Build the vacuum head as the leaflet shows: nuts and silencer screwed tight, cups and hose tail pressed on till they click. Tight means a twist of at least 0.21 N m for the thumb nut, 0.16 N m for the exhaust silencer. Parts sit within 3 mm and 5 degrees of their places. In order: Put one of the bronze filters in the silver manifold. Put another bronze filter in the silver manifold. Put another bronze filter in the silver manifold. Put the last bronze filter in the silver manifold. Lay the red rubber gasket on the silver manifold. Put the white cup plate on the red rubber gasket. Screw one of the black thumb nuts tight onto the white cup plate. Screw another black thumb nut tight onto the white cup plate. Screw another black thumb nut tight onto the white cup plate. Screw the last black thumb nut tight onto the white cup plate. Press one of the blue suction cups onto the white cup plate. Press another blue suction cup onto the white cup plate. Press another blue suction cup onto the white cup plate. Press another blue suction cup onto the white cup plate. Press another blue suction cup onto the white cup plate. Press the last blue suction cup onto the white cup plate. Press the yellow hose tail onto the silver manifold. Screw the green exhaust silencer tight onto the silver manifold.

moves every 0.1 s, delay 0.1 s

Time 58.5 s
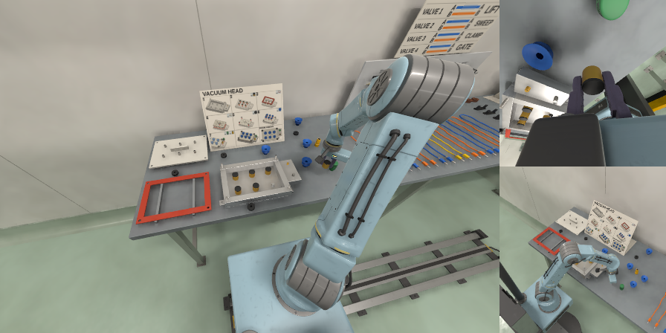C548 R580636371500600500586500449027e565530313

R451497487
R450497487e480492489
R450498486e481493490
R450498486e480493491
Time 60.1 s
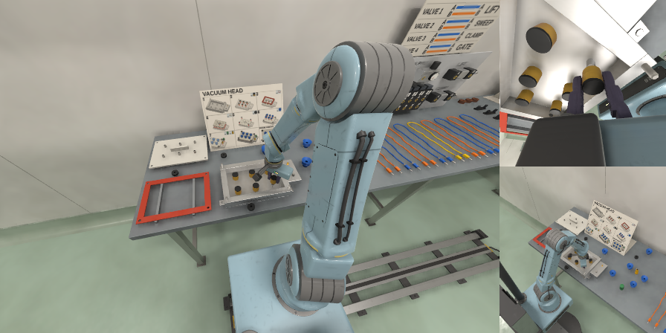C548 R525642356500600500585500448027e540526310

R500500500
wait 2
R500504500
R500507499
R500508500
R500507500
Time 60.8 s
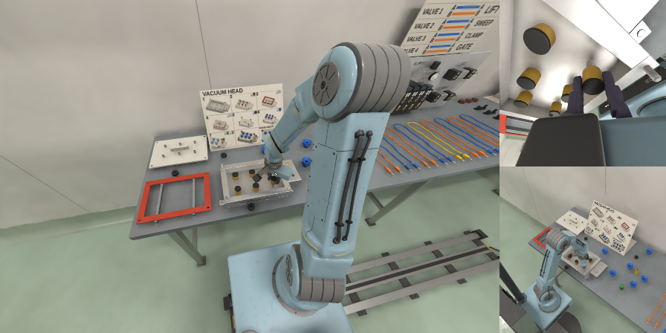C548 R525645356500600500585500448027e540527312

R500506500
R500505500
R500506500
R500507500
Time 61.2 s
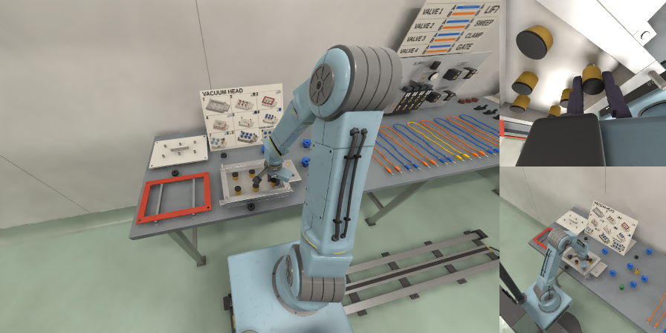C548 R525647356500600500585500448027e540527314

R500507500
R500507500
R501505500
R501503500
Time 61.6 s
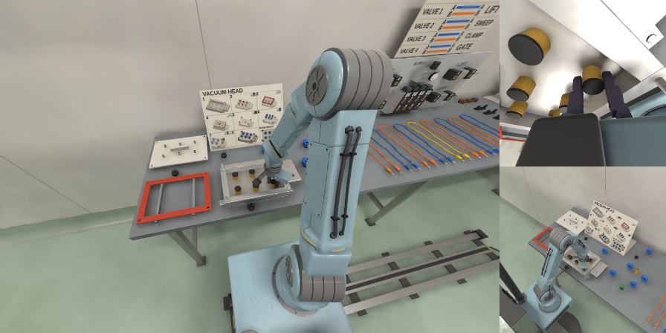C548 R525650356500600500585500448027e539529317

R500502500
hold
hold
R500502500500500500514
R500502500500500500506
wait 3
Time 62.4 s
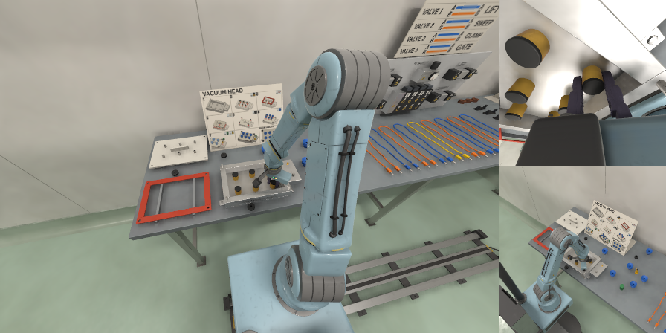C548 R525651356500600500585500448027e539529317

hold
R499499500
hold
R498493501
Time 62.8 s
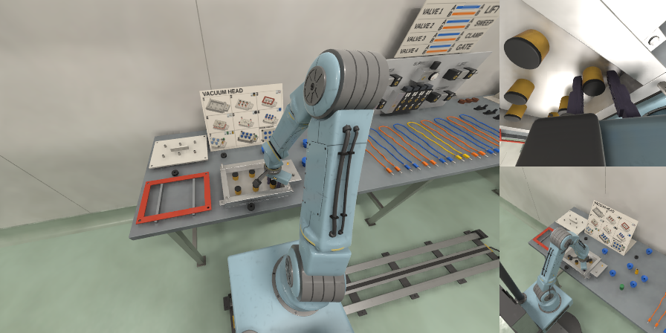C548 R525651356500600500585500448033e539529317

R499485501
R495475498500501500500
R488466496500505500500
R476467492500508500500
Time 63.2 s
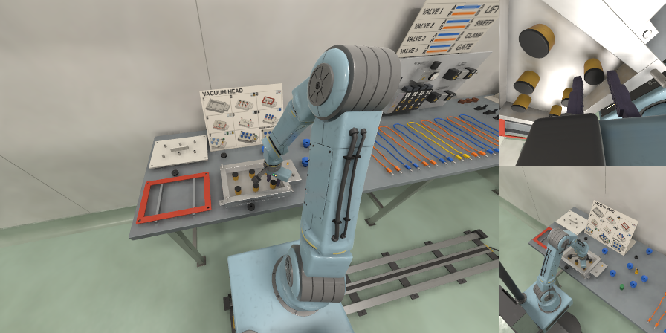C548 R523645356500600500585500447033e539526312

R464477488500510501500
R455488486499510501500
R452496484499510500500
R452500484500511500500
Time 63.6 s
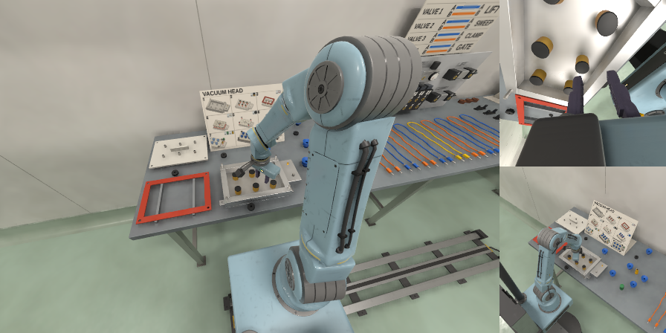C548 R509634351500600500577500436033e534522302

R452501484500511500500e482503502
R452501484500511500504e482504504
R452501484500510500500
R451500483500510501500
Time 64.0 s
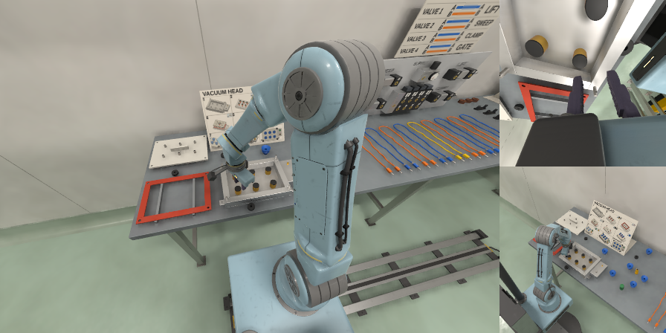C548 R485634343501600500563500422036e522524303

R452501484500511501500
R453501484500511500500
R451501484500511500500
R453500485500510501500
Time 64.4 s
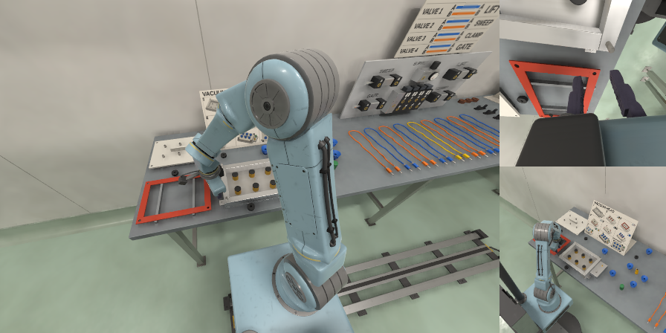C548 R464634336501600500550500413037e511527303

R452500484500510501500
R453503484500511500500
R452506484500511500500
R457513486500510501500
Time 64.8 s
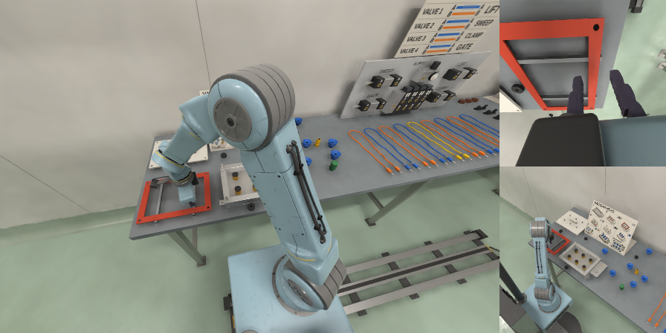C548 R442635329501600500534500406037e497533302

R466522489500509501500
R477525492500507500500
R489521496500504500500
R497515499
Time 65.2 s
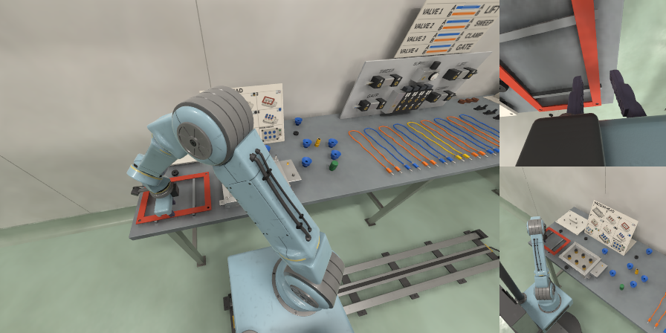C548 R429644324501600500522500402037e486540303

R500508501e499504506
R500504500
hold
R500501500
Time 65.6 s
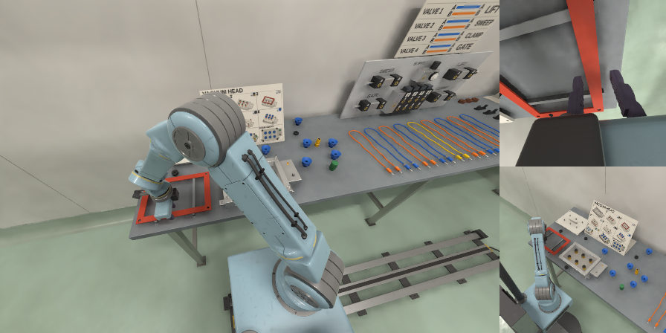C548 R428647324500600500522500402037e485541304

hold
hold
hold
R501506501
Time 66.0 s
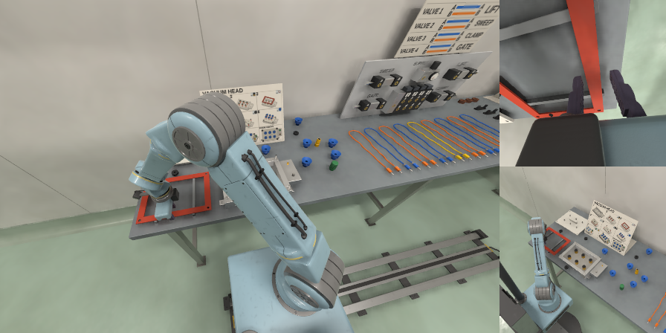C548 R429648324500600500522500402037e485541304

R501512502
R500512501
R500508499
R501505498500500501500
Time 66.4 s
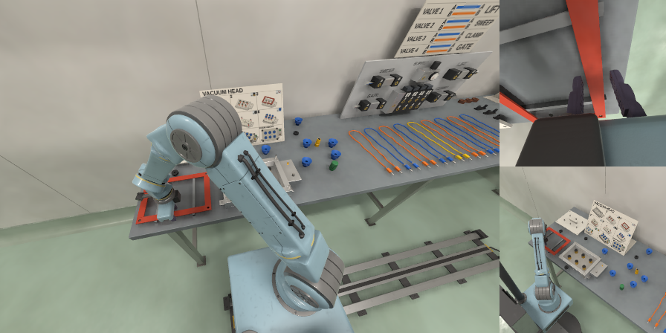C548 R429652325500600500522500402037e483543305

R501503498
hold
hold
R500500500500500500479
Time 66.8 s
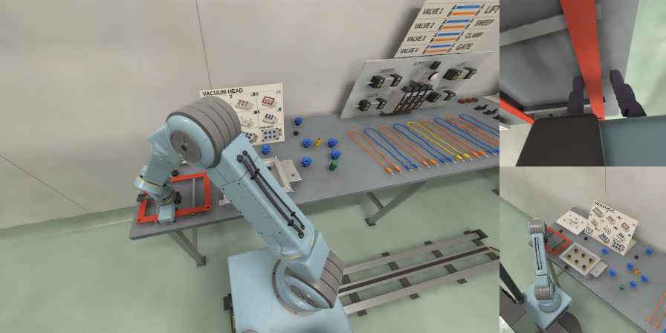C548 R429653324499600500522500402037e483543305

R500499499
hold
hold
hold
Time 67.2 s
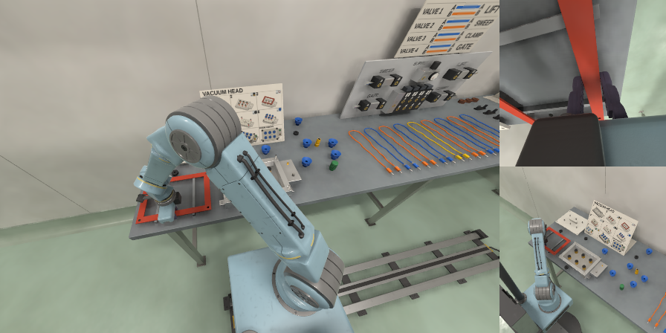C548 R429653324499600500522500402023e483543305

R500500500
R500500500500500500490
hold
hold
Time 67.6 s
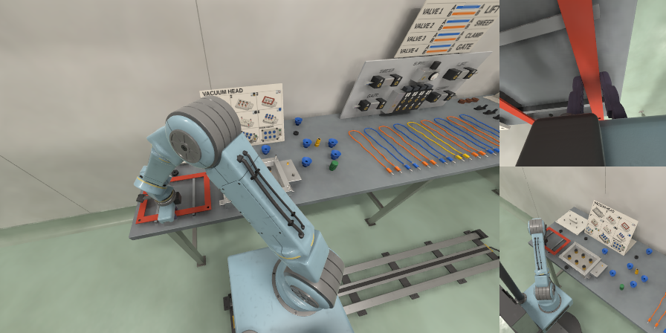C548 R429653324499600500521500402023e483543305

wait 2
R501490500
R503479500
R510470502
R519467505
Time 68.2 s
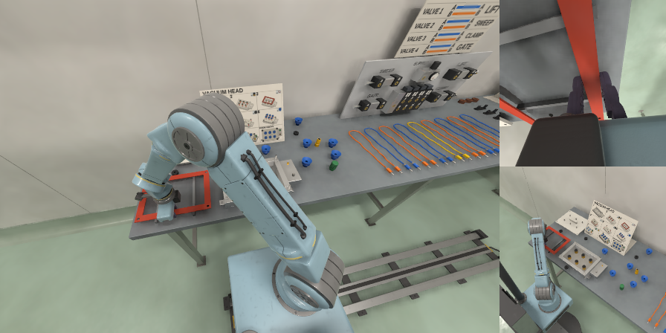C548 R430647324499600500522500402023e488539303

R529472507
R536480508
R540488509
R542493509
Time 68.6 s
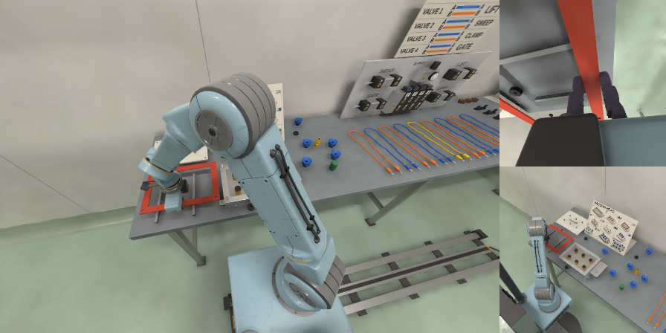C548 R444636327499600500522500402023e501530300

R542495509
R543495510
R543496510
R543496510
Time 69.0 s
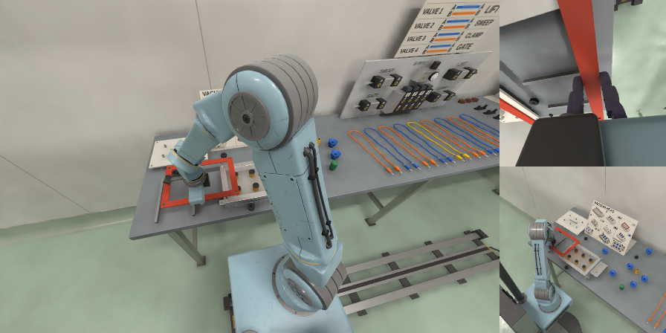C548 R462634331499600500522500402023e512525298

R543496509
R542496509
R542496510
R542496510
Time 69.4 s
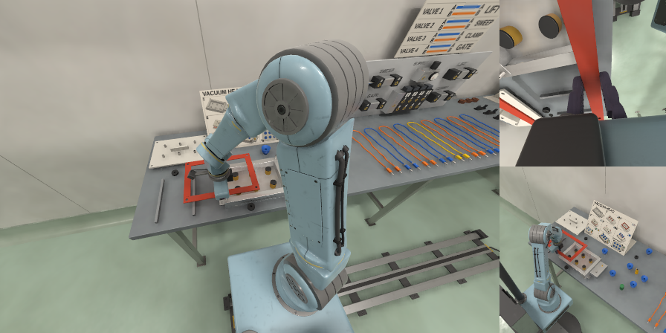C548 R479632335499600500522500402023e520522295

R543496509
R543497509
R542502509
R539506509
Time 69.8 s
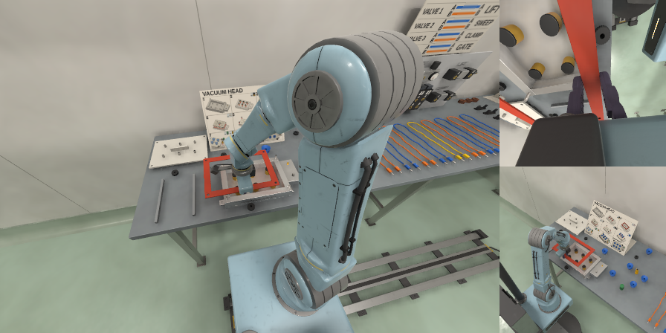C548 R500631339499600500522500402023e530520292

R528509507
R515511503
R506509501
R501505501
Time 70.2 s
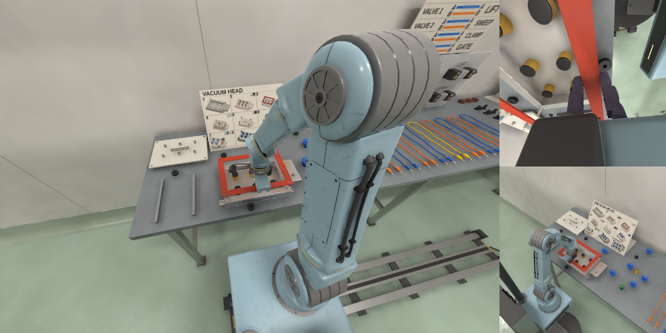C548 R511635341499600499522500402023e531520294

R500502500
R500501500
hold
hold
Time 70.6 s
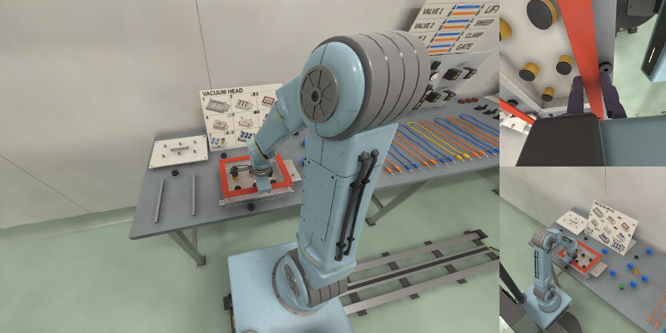C548 R511636341499600500521500402023e531521296

hold
R500503499
R500505498e501501505
R500504499e502501505
R500502500
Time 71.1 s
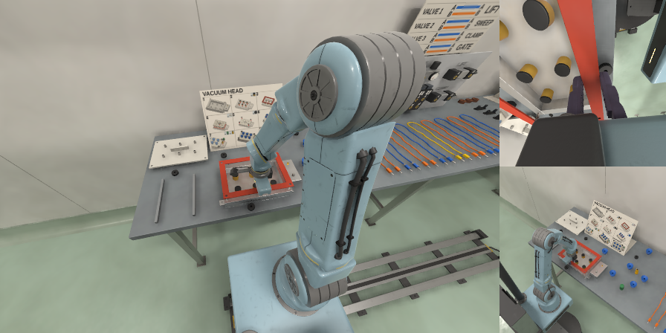C548 R511638341500600499521500402023e531521297

R499502500
R500503500
R500505500
R500506500
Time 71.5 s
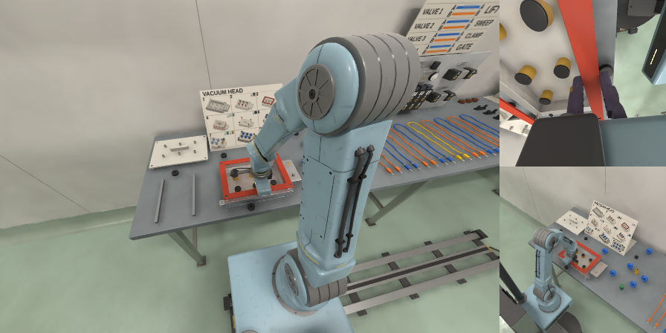C548 R511640341499600500521500402023e531522299

R500508500
R500509500
R500509500
R500507500
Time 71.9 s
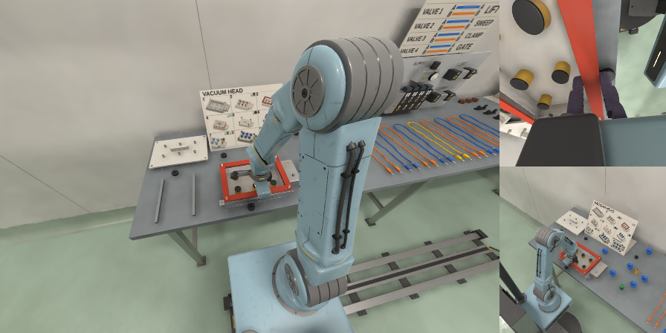C548 R511644341499600499521500402023e529523302

R500505500
R500503500
R500503500
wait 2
R500503500501500500515
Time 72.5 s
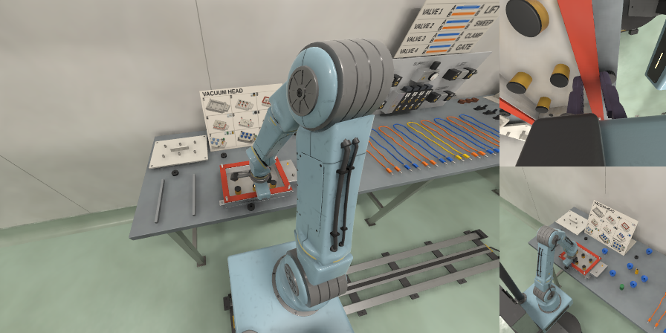C548 R511645341500600499522499402023e529524304

R500503500501500500509
hold
hold
hold
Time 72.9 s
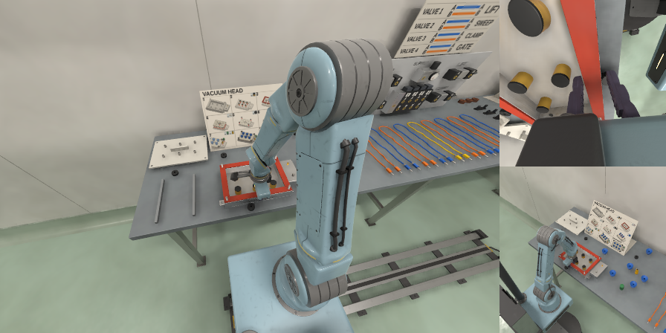C548 R511645341500600500522500402032e528524304

hold
R500500500
R500499502
R500495502
R500489501
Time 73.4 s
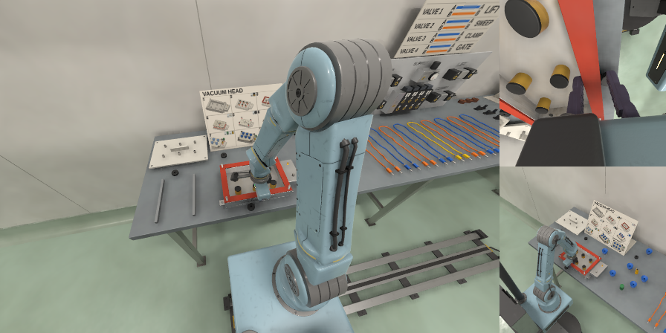C548 R511645341500600500522500402032e529523303

R500482500
R500475500
R500475500
R500480500
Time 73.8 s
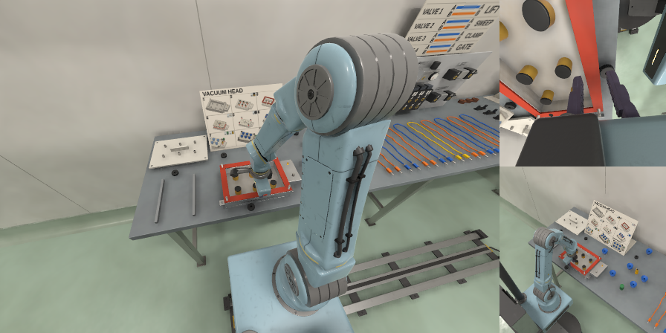C548 R511636342500600500522500402032e532520295

R500487501
hold
R500499500
hold
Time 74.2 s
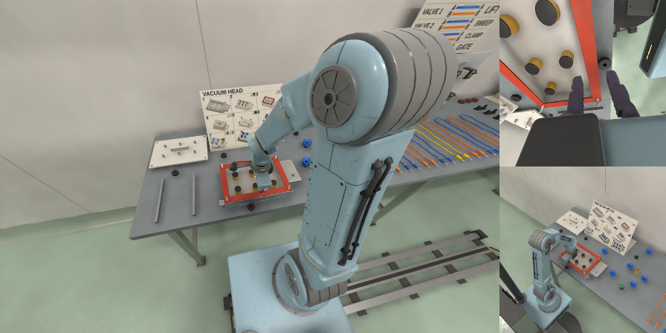C548 R511631342500600500521500402032e533519292

hold
B500504500
B500516500
B500532500
